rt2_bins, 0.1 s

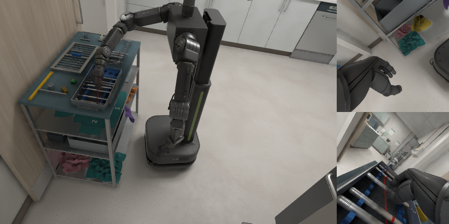R 535 130 889, 10 36 -93, 24 90 37, 7, tips 12 30 105, 20 48 106, 5 49 106, -8 34 51, -18 34 46. L 141 381 534, -26 0 -97, -97 0 26, 30, tips 13 -18 105, 18 -61 105, 3 -60 105, -10 -61 102, -23 -62 92. Base. Camera 372 1216 1807, -17 -68 -72, -99 13 11

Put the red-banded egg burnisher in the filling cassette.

0 128 128 126 128 128 125 255 128 128 128 128 128 128 128 128 128 128 128 128 128 128 128 128 128 128 128 128 128 161 128 128 128 128 128 128 128 128 128 128 128 128 128 128 128 128 128 128
